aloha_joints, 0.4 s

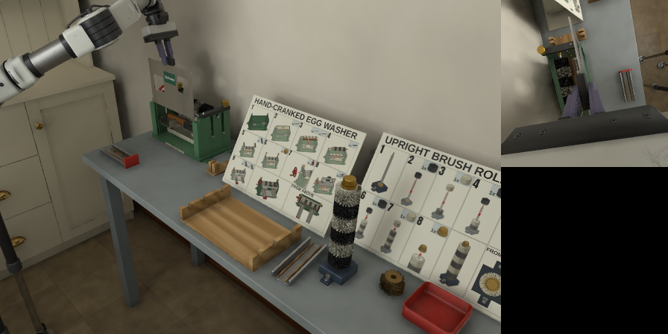R joints 10 115 -92 77 -81 107 128, 770 222 1117, 14 -32 -94, -90 -43 1, 16. Torso joints 657. Base. Camera 572 -1267 1529, 27 83 -49, 95 -32 0
[0.182, 2.003, -1.602, 1.342, -1.412, 1.874, 2.238, 0.14, 0.657, 0.000, 0.000, 0.000]

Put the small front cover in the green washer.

[0.186, 1.994, -1.608, 1.360, -1.418, 1.862, 2.252, 0.00, 0.657, 0.000, 0.000, 0.000]
